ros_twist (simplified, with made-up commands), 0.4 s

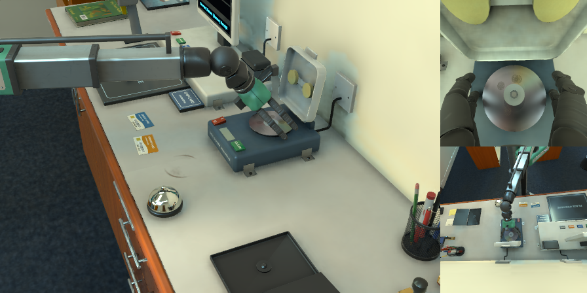R 523 -834 67, 44 -43 -79, -71 -71 0, 126, tips 18 -74 147, 18 74 147, -18 74 147, -18 -74 147. Camera -656 -1147 841, 75 30 -59, 37 -93 0

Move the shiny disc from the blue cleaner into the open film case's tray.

twist: {linear: {x: 0.001, y: 0.000, z: 0.004}, angular: {x: 0.00, y: 0.00, z: 0.00}}
gripper: {position: 0.126}
thumb: {thumb_x: 0.000, thumb_y: 0.006, thumb_z: 0.000}
index: {index_x: 0.000, index_y: -0.006, index_z: 0.000}
middle: {middle_x: 0.000, middle_y: -0.005, middle_z: 0.000}
ring: {ring_x: 0.000, ring_y: 0.006, ring_z: 0.000}
